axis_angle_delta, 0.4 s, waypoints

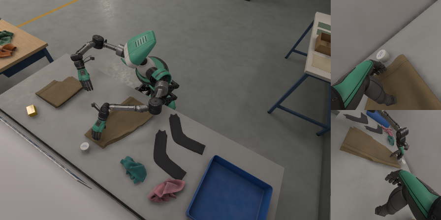R 562 -130 141, 1 0 -100, 27 96 1, 83, tips 15 -2 124, 21 96 125, 4 96 125, -13 97 122, -27 93 108. L 707 232 42, 1 0 -100, -95 -30 -1, 81, tips 15 1 125, 21 -95 126, 4 -95 125, -12 -96 122, -28 -97 106. Base. Camera 765 931 1161, -41 -40 -82, -75 66 5

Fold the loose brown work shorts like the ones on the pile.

right position: 0.0 0.0 0.0; gripper: 8.3; thumb: 0.0 0.0 0.0; index: 0.0 0.1 0.0; middle: 0.0 0.0 0.0; ring: 0.0 0.0 0.0; little: -0.1 0.4 -0.2
left position: 0.1 0.0 -2.0; gripper: 8.1; thumb: 0.0 -0.1 0.0; index: 0.0 0.0 0.0; middle: 0.0 0.0 0.0; ring: 0.0 0.0 0.0; little: 0.0 0.0 0.0
base: 0.0 0.0 0.0
